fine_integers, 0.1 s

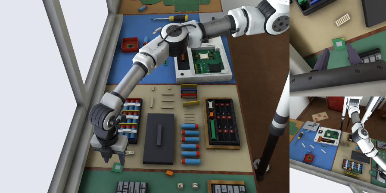R 577 586 808, 0 -1 -100, -97 -26 1, 47. Base. Camera 138 1026 1679, 39 -60 -69, -87 -48 -8
57732,58605,80769,24786,-19086,70,4700,0,0,0

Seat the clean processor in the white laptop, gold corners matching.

57737,58586,80144,24861,-19103,48,4700,4,5,0
